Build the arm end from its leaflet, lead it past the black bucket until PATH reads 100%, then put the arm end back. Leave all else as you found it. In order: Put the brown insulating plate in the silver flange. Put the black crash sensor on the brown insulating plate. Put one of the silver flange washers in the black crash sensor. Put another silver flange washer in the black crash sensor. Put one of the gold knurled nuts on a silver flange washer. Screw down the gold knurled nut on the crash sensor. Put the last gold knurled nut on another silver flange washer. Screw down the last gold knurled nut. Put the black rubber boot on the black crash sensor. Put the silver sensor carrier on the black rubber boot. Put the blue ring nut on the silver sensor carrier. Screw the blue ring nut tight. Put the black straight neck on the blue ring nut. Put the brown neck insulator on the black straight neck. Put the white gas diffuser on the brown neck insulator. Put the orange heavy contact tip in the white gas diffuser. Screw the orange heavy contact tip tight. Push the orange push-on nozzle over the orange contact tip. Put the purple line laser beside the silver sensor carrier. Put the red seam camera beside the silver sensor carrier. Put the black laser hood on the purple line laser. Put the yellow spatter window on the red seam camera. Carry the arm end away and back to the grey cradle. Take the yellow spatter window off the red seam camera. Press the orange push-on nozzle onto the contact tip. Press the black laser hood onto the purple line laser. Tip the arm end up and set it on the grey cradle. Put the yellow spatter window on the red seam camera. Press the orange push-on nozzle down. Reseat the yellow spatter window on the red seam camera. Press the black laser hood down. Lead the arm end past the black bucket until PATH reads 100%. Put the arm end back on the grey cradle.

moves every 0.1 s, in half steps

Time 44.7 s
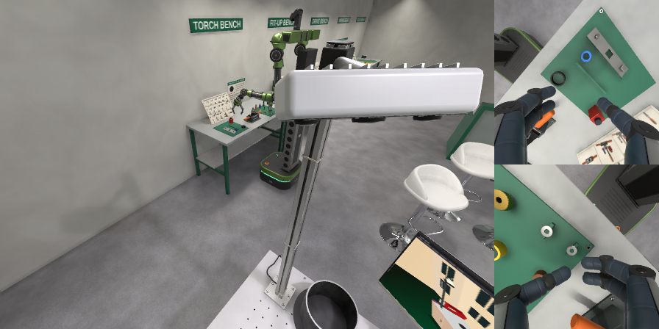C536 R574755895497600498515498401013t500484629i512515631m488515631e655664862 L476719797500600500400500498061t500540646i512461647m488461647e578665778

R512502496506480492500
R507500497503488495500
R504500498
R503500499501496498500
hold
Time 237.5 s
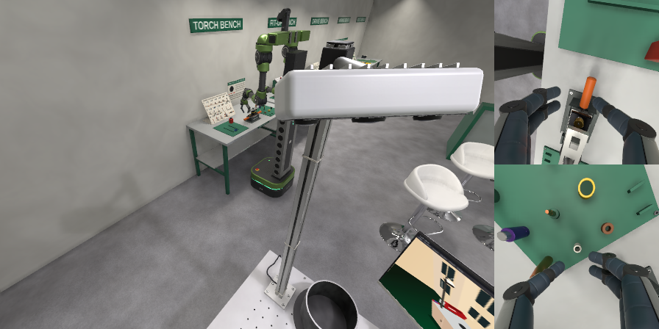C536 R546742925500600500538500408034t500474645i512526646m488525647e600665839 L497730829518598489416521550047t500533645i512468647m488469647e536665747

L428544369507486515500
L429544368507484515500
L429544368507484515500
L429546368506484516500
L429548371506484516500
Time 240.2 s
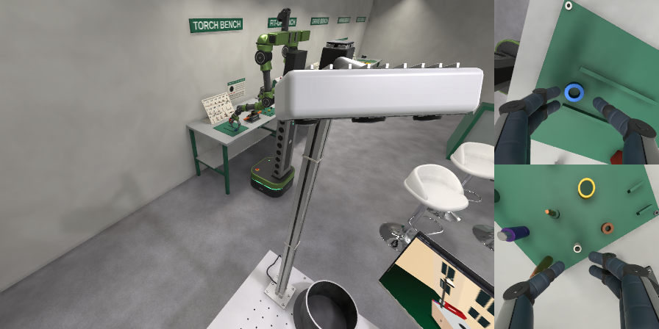C536 R546742925500600500538500408034t500474645i512526646m488525647e600665839 L469756782500600500406500533047t500533645i512468646m488469647e553663735

L505542496
L501528498
hold
L501506498
Lt500496500i500504500m500504500
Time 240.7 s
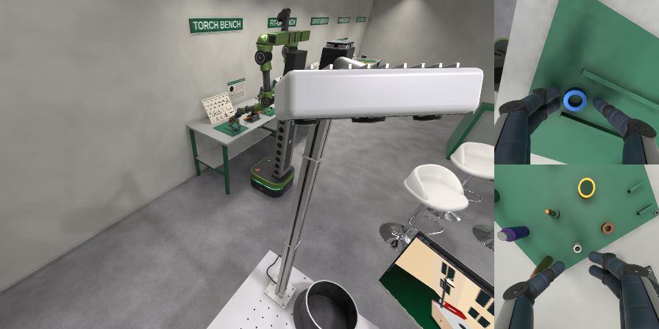C536 R546742925500600500538500408034t500474645i512526646m488525647e600665839 L470761782500600500405500533047t500533645i512468646m488469647e551664736

Lt500489500i500512500m500512500
Lt500489500m500512500
Lt500489500i500511500m500511500
Lt500497499i500503499m500503499
Lt500492497i500506498m500506498
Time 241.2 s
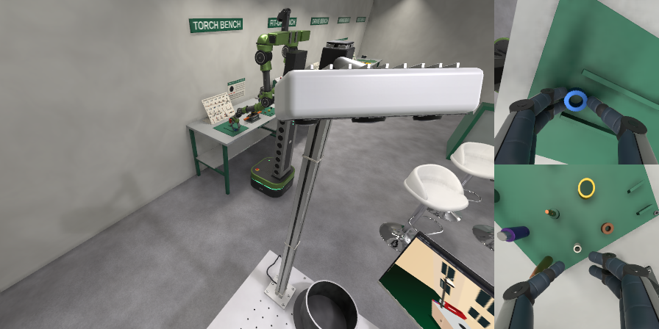C536 R546742925500600500538500408034t500474645i512526646m488525647e600665839 L470761781500600500405500533028t500524645i512478647m488478647e551664736

Lt500486495i500510496m500511496
Lt500485494i500511496
Lt500485495i500512496m500513496
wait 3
L501498498
L501492498
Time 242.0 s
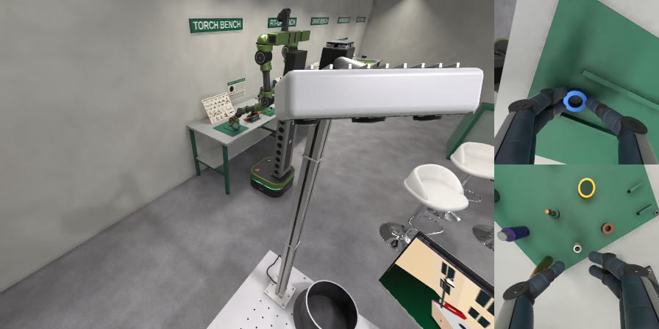C536 R546742925500600500538500408034t500474645i512526646m488525647e600665839 L470761781500600500405500533026t500521644i512478646m488478647e551664736

L501482498
L501472498
L501468498
L501474498
hold
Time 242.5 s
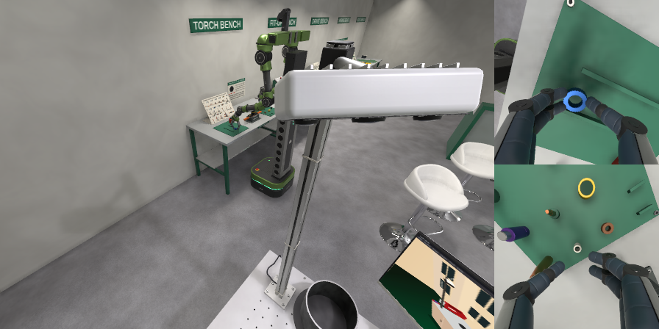C536 R546742925500600500538500408034t500474645i512526646m488525647e600665839 L470757781500600500405499533026t500521644i512478646m488478647e553663735

hold
hold
hold
L516484526
L531468553500498500500
L547452584498496499500
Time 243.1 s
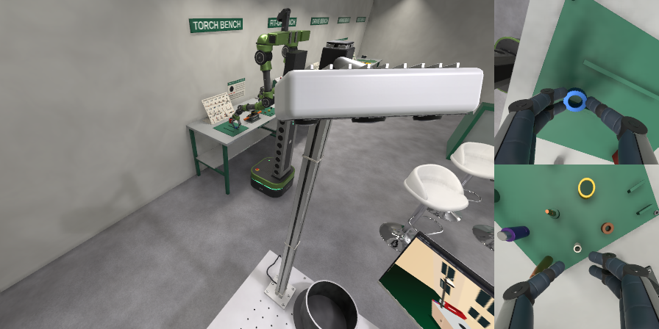C536 R546742925500600500538500408034t500474645i512526646m488525647e600665839 L472754786500600500405500532026t500521644i512478646m488478647e553663734

L557442600499494497500
L563436612499492497500
L566432616501492498500
L569430618501492498500
L569430618501492498500
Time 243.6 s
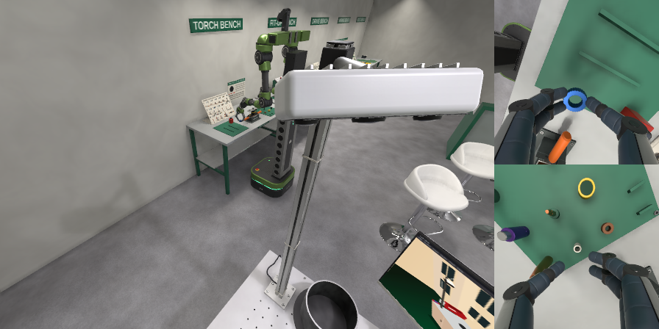C536 R546742925500600500538500408034t500474645i512526646m488525647e600665839 L484742807500600500404500528026t500521644i512478646m488478647e546664731

L569430618499492497500
L569432618499492497500
L568430620499492497500
L569430621501492496500
L569430618
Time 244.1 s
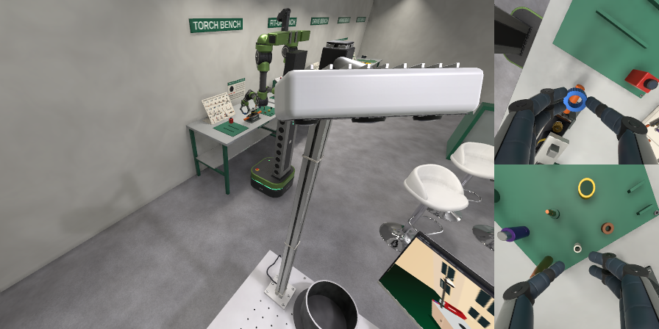C536 R546742925500600500538500408034t500474645i512526646m488525647e600665839 L496729829501600499403501523026t500521644i512478646m488478647e538665741

L569432618501494496500
L569432618499494497500
L569434618499492497500
L568440616499492497500
L566450612
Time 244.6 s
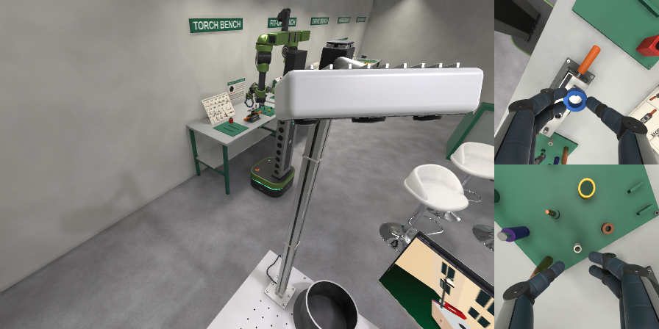C536 R546742925500600500538500408034t500474645i512526646m488525647e600665839 L509717852503600499402503518026t500521644i512478646m488478647e535664761

L554472591501494498500
L541494567
L526508543
L516510526
hold
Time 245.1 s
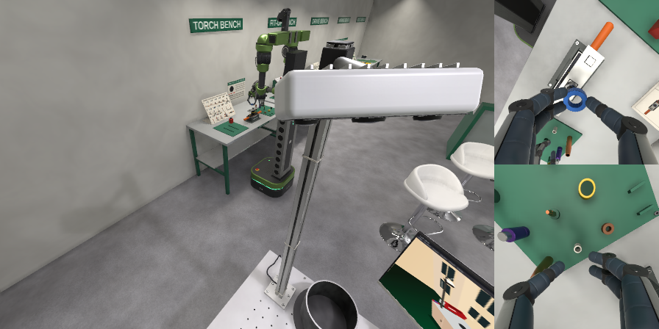C536 R546742925500600500538500408034t500474645i512526646m488525647e600665839 L516716864503600499401503516026t500521644i512478646m488478647e535661774

L505504506
hold
hold
hold
L499498497
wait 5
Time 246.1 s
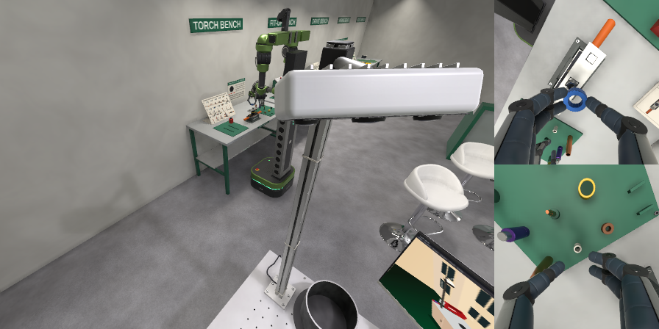C536 R546742925500600500538500408034t500474645i512526646m488525647e600665839 L517717864503600500401503516026t500521644i512478646m488478647e535660775

L501498496
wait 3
L507514490498500499500
L514530487499500497500
L516540484
L514540487
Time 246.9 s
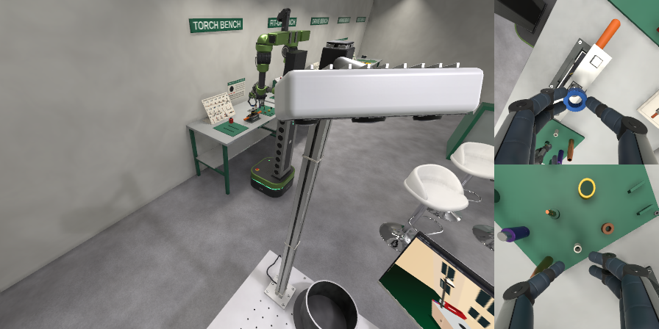C536 R546742925500600500538500408034t500474645i512526646m488525647e600665839 L518721863504600499401505516026t500521644i512478646m488478647e536661774

L507534490
L503530495
L501528496
L501526498
Lt500487496i500513496m500514495
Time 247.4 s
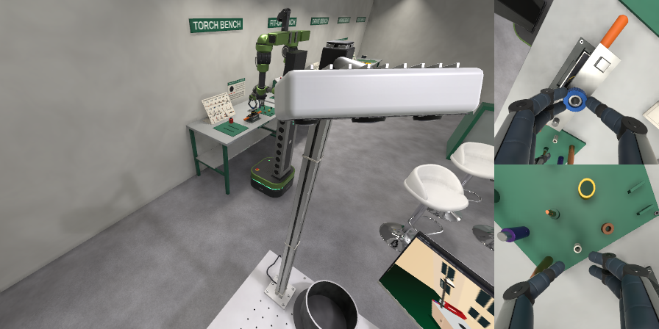C536 R546742925500600500538500408034t500474645i512526646m488525647e600665839 L519727863505600499401505516026t500521644i512478646m488478647e536661774

L501510496
hold
hold
L501500496502542504500
L501498496503582507500
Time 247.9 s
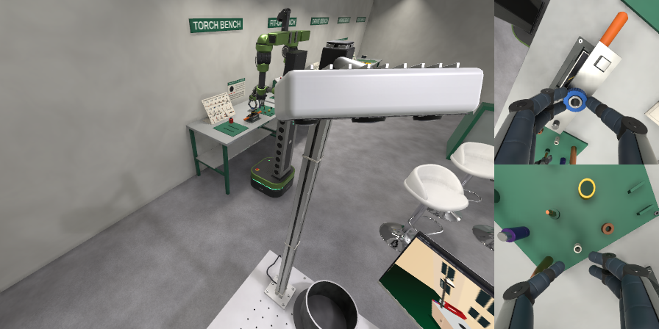C536 R546742925500600500538500408034t500474645i512526646m488525647e600665839 L519728863504600499403504524026t500522644i512479646m488479646e536661774

L501498496504618508500
L501498496504634505500
L501498496503638502500
L501498496503634502500t500489497i500509497m500510497
L499500497503602502500t500495499i500503499m500504499
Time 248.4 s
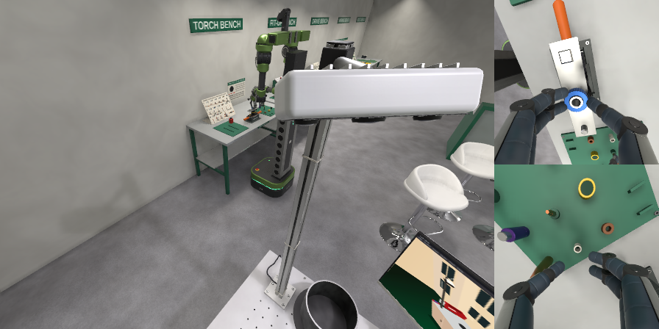C536 R546742925500600500538500408034t500474645i512526646m488525647e600665839 L519728863501600498453502589026t500523645i512480646m488480646e535664763

L498500496504558501500t500500499i500499500m500499500
L498502496503494499500t500501500i500497500m500497500
L498502496500436500500t500503500i500496500m500496500
L498502496500390500500t500503500i500495500m500496500
L499498497501360503500
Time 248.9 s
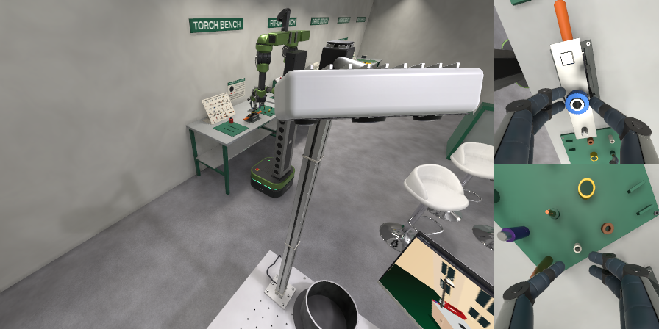C536 R546742925500600500538500408034t500474645i512526646m488525647e600665839 L519728862501600498438502579035t500527645i512475646m488475646e535664762

L498496499502342504500t500501499i500498500
L498496499502334504500i500498500m500498500
L497494501502330504500t500501500
L498496499499328504500t500501501
L498494499498350503500t500495501i500507500m500508500
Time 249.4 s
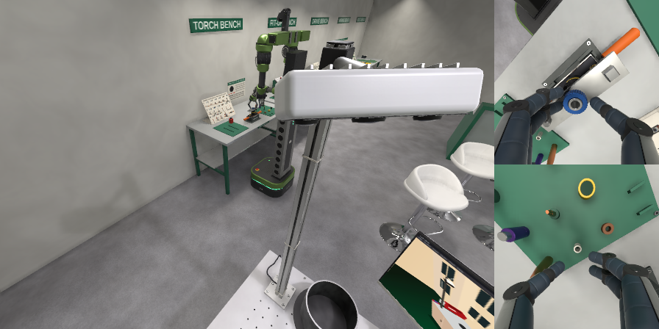C536 R546742925500600500538500408034t500474645i512526646m488525647e600665839 L519729862501600501402502483038t500529645i512473646m488473646e536660777

L499494497498398503500t500497501i500501500m500501500
Lt500495499i500504499m500505499
Lt500490497i500508498m500508498
L499498497498516499500t500486495i500512497m500513496
L499500497498566499500
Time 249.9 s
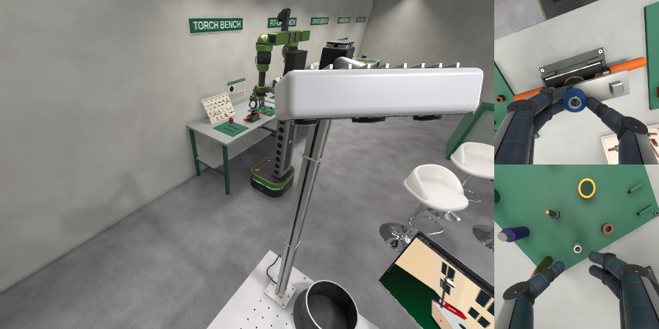C536 R546742925500600500538500408034t500474645i512526646m488525647e600665839 L519728862500600500411500455027t500521644i512478646m488476646e536656785

L499500497498614499500t500488496i500512497m500514496
L499498497500648500500
L499498497502662501500
L499498497502668501500
L501498496502666501500
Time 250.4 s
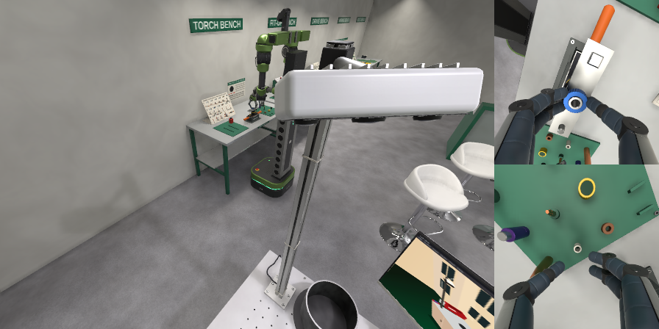C536 R546742925500600500538500408034t500474645i512526646m488525647e600665839 L519728863501600498411502546026t500522644i512479646m488478646e536662771

L501498496504658501500
L501498496504644501500t500489497i500507498m500509498
L499498497504606501500t500495499i500502499m500503499
L499498497504560501500t500500499i500499500m500499500
L498498496503496499500t500501500i500497500m500497500
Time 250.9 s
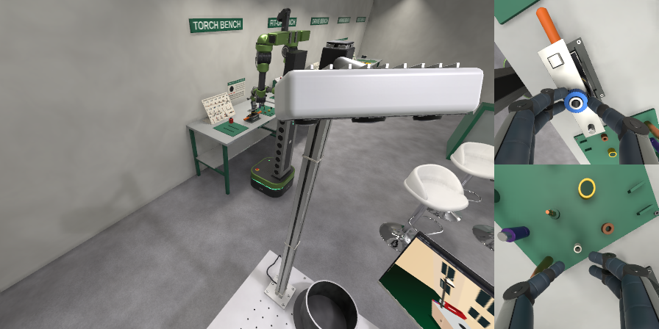C536 R546742925500600500538500408034t500474645i512526646m488525647e600665839 L519728863500600499467501594029t500524644i512479646m488477646e535664761

L499500494501438498500t500502500i500497500m500497500
L501500496500392500500t500502500i500496500m500497500
L499500497502360501500
L500498500501342503500
L497496501502332504500
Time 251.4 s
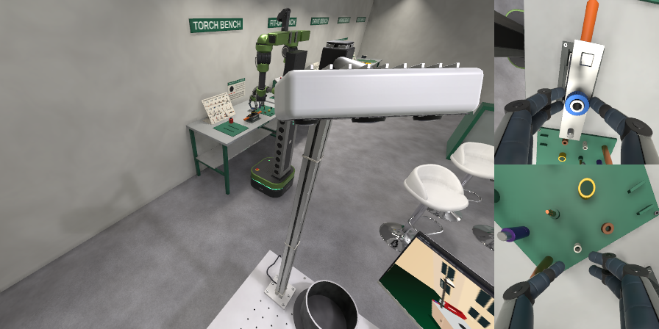C536 R546742925500600500538500408034t500474645i512526646m488525647e600665839 L519729862502600499412502547035t500527644i512475646m488474646e536663766

L499494502502328504500i500499500
L498496499499328504500t500501500i500498500m500499500
L499496497498350503500t500495501i500504501m500505500
L498496496498398503500t500491501i500507501
Li500506500
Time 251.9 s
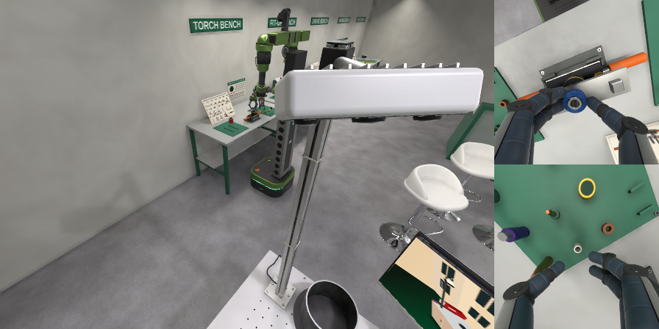C536 R546742925500600500538500408034t500474645i512526646m488525647e600665839 L519728862500600501410501456029t500523646i512476647m488476647e536657784

Lt500501500i500501500m500501500
L499498497498516499500t500497498i500506498m500506498
L501498498498566499500t500490496i500511496m500511497
L501498498498614499500t500485494i500515495m500514496
L499498497500648500500
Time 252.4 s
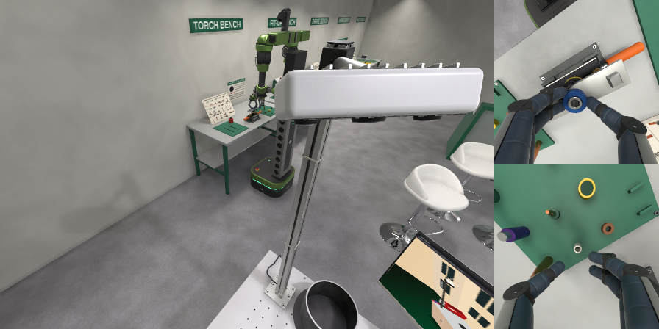C536 R546742925500600500538500408034t500474645i512526646m488525647e600665839 L519728862501600499401501483026t500521645i512478646m488478646e536658782

L499498497502664501500t500485495
L501498496503670499500
L502498497502668501500
L501498496504660501500m500512496
L499498497504646501500t500488496i500510497m500510497
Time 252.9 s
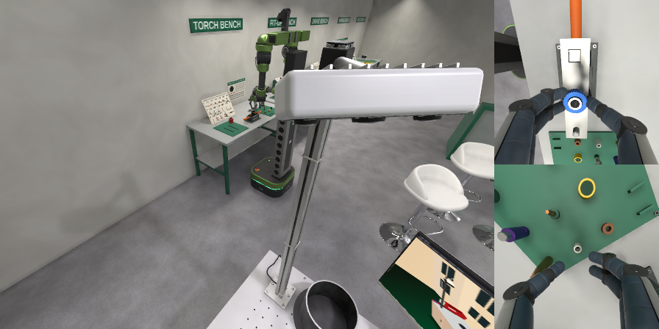C536 R546742925500600500538500408034t500474645i512526646m488525647e600665839 L519728863501600498438502578026t500522644i512479646m488478646e536663765

L499498497506608502500t500495499i500504499m500504499
L498498496504562501500t500501500i500499500m500499500
L499498494504494501500t500501500i500497500m500497500
L499498494502438501500t500502500i500496500m500496500
L501500496500390500500t500503500i500495500m500496500
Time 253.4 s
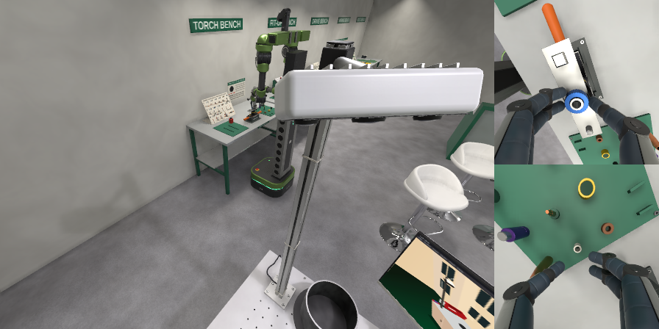C536 R546742925500600500538500408034t500474645i512526646m488525647e600665839 L519728862500600499452501588033t500526645i512476646m488475646e535664761

L499498497500360500500
L500498500502342501500t500500499
L499496502502334504500
L497496501501330506500
L498494499499328504500
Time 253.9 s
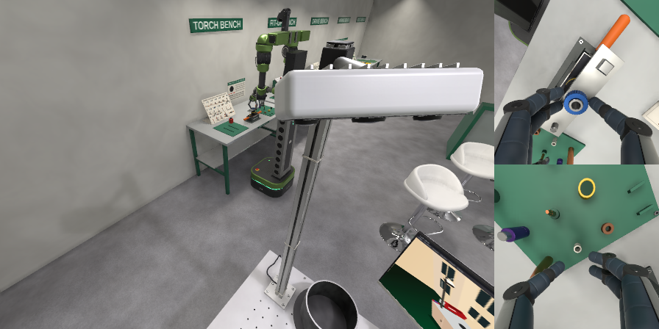C536 R546742925500600500538500408034t500474645i512526646m488525647e600665839 L519729862502600500400502505036t500527644i512473646m488473646e536661773

L498494496498350503500t500501501i500499500m500499500
L498494496498396503500t500502501
hold
hold
hold
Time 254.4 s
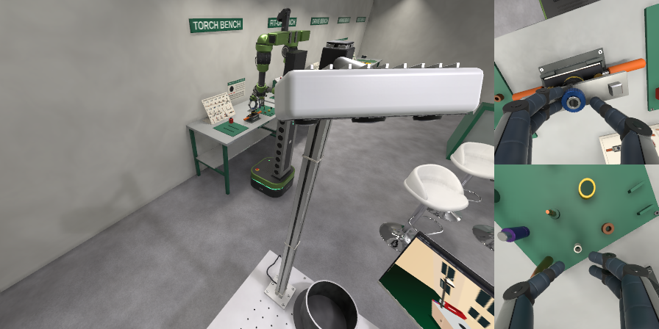C536 R546742925500600500538500408034t500474645i512526646m488525647e600665839 L519728862500600500413500451039t500528645i512472646m488472647e536656785

hold
hold
Lt500493500i500507500m500507500
Lt500499500i500501500m500501500
L501500498500502500500t500494498i500504499m500505499
L501500498500510500500t500491497i500507498m500508498
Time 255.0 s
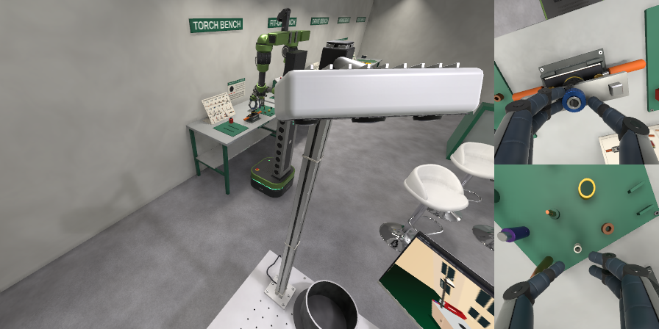C536 R546742925500600500538500408034t500474645i512526646m488525647e600665839 L519728862500600500413500451033t500525645i512475646m488474647e536656786

L501500498501550498500t500486495i500511497m500512497
L499498497501598498500
L499498497501638498500t500490497i500509498m500510497
L499498497500658500500t500488497i500510498m500511497
L502498497502668501500t500487496i500510497m500512497
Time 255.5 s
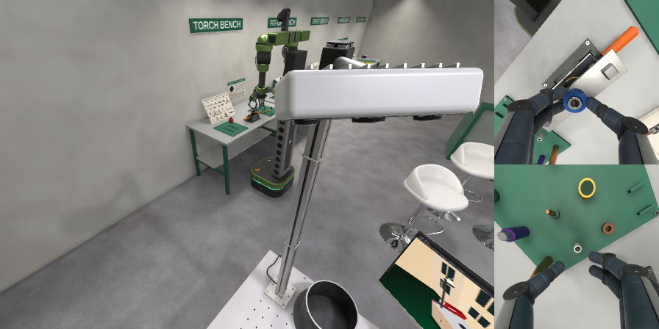C536 R546742925500600500539500408034t500474645i512526646m488525647e600665839 L519728862502600499400502507026t500521644i512478646m488477646e536660776

L502498497502668501500
L501498496503662502500i500509497m500511497
L501498496504652501500
L499498497506622502500t500493498i500504499m500505499
L498498496504580501500t500499500i500500501m500500499
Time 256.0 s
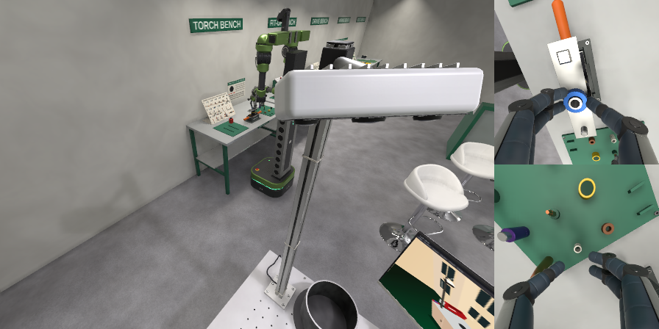C536 R546742925500600500538500408034t500474645i512526646m488525647e600665839 L519728863500600498454502589026t500522644i512479646m488478646e535664762

L498500496504520501500t500501500i500498500m500498500
L499500494501458498500t500502500i500497500m500497500
L501500496500408500500t500502499i500496499m500497500
L501500496500372500500i500497500
L499498497501348503500
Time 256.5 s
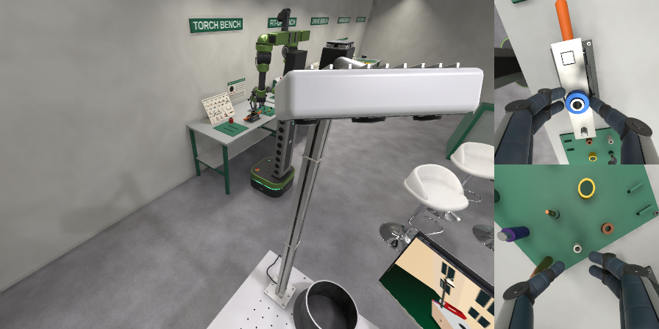C536 R546742925500600500538500408034t500474645i512526646m488525647e600665839 L519729862501600499437502578035t500527644i512475646m488474646e535664763

L498496499501336503500t500499500
L497496501502330504500
L498494499499328504500
L498496499499336504500t500499501i500503500m500503500
L499494497498378503500t500492501m500510500
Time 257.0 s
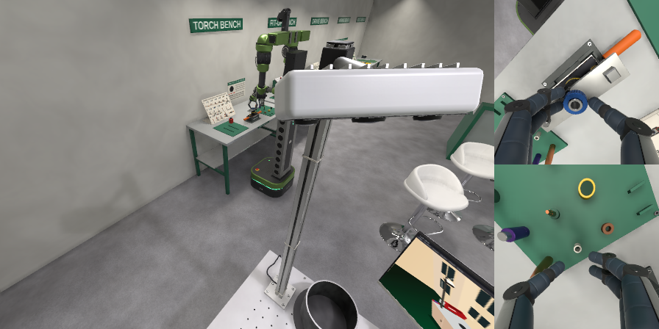C536 R546742925500600500538500408034t500474645i512526646m488525647e600665839 L519729862501600501402501481034t500526644i512475646m488474646e536659779

Lt500492501i500504500
Lt500497500i500499500m500499500
L498498496498498499500t500497498i500504499m500504498
L499498497500546500500t500491496i500509498m500510496
L501498498500596500500t500486494i500513496m500515495
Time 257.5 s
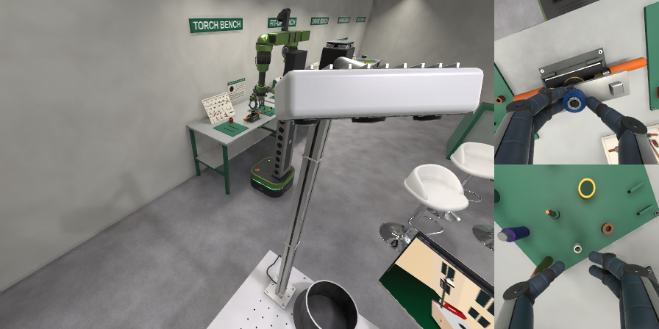C536 R546742925500600500538500408034t500474645i512526646m488525647e600665839 L519728862501600500410500456029t500522645i512476646m488476647e536657785

L501498498500636500500t500487495
L501498498500658500500t500486495i500512496m500514496
L501498498502668501500i500511497
L501496498502670501500
L501496498504662501500
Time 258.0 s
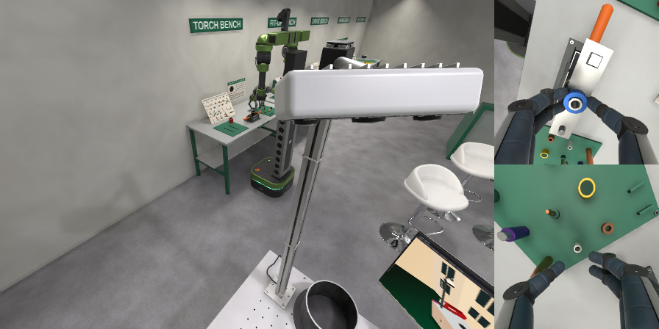C536 R546742925500600500539500408034t500474645i512526646m488525647e600665839 L519729862501600498413502549027t500522644i512479646m488478646e536662769

L502496497504652501500
L499496497504622501500t500493498i500505499m500506499
L499498497504580501500t500499500i500500499m500500499
L499498497504522501500t500501500i500498500m500498500
L501498496503458499500t500502500i500497500m500497500
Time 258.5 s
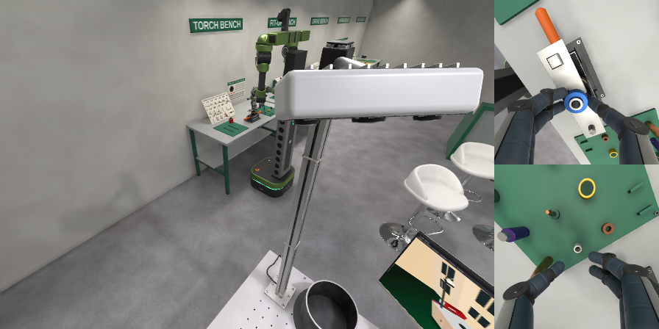C536 R546742925500600500538500408034t500474645i512526646m488525647e600665839 L519728862500600499467501594030t500525645i512478646m488477646e535664761

L501498496501408498500t500502499i500496500m500496500
L501498496500370500500i500497500m500497500
L498498499502348501500
L497498501501336503500
L497496501502330504500t500499500
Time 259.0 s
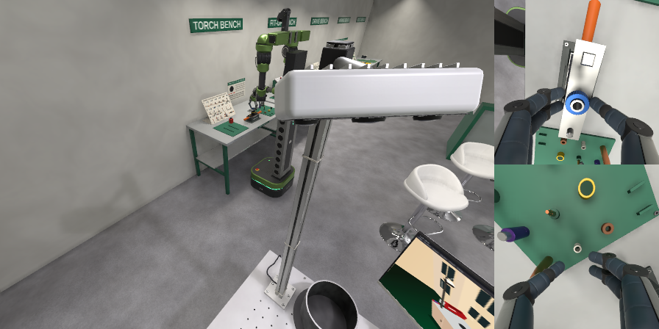C536 R546742925500600500538500408034t500474645i512526646m488525647e600665839 L519729862502600499411502545036t500527644i512475646m488474646e536662768

L498496499499328504500i500499500m500499500
L499494497499336504500t500499501i500502501m500503500
L499494497498378503500t500491501i500509501m500510500
Lt500498500i500502500m500503500
Lt500493498i500505498m500506498
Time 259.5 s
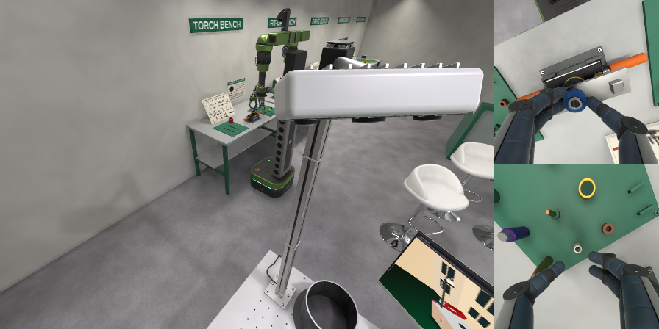C536 R546742925500600500538500408034t500474645i512526646m488525647e600665839 L519728862500600501411500455029t500523645i512478647m488476647e536657784

L499498497497498501500t500490495i500508496m500510496
L499498497498546499500t500488495i500510496m500511496
L499498497500596500500t500487496i500512497m500513496
L499498497501638498500t500488497
L501498498501658498500t500490497i500510497m500511497
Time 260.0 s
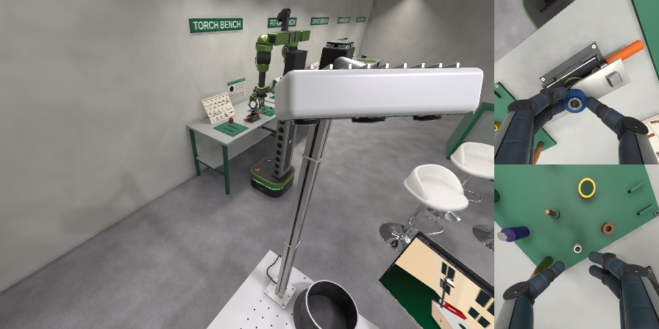C536 R546742925500600500539500408034t500474645i512526646m488525647e600665839 L519729862501600500401501486026t500521644i512479646m488478646e536659779

L501498498502668501500t500488496i500510497m500512497
L501498498502668501500t500487496
L502498497503662502500m500511497
L502498497504652501500
L499498497504622501500t500493498i500504499m500505499
